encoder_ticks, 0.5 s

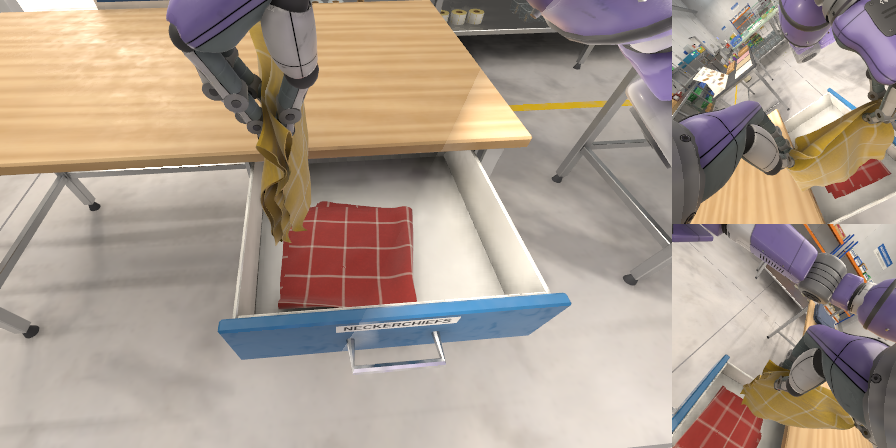R joints 119 25 -49 119 90 -90 1, 415 28 1006, 20 -1 -98, 5 100 0, 0, tips 14 35 125, 21 48 125, 5 50 126, -13 48 122. L joints 131 19 -58 63 105 -96 -39, 577 23 1044, 0 0 -100, 1 100 0, 0, tips 15 -33 124, 21 -46 124, 5 -49 127, -13 -47 122. Torso joints 276. Base. Head -5 52. Camera 200 -6 1150, 61 -5 -79, -9 -100 0
3397,2337,1488,3407,3068,1028,2054,0,14,35,125,21,48,125,5,50,126,-13,48,122,3543,2263,1390,2763,3245,959,1601,0,15,-33,124,21,-46,124,5,-49,127,-13,-47,122,276,0,0,2048,1992,2640

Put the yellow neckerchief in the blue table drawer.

3412,2333,1522,3328,3173,991,2028,0,20,78,101,18,24,112,5,36,118,-12,47,121,3532,2255,1387,2772,3236,974,1607,0,20,-74,103,18,-25,111,5,-35,118,-13,-47,122,276,0,0,2048,1990,2639
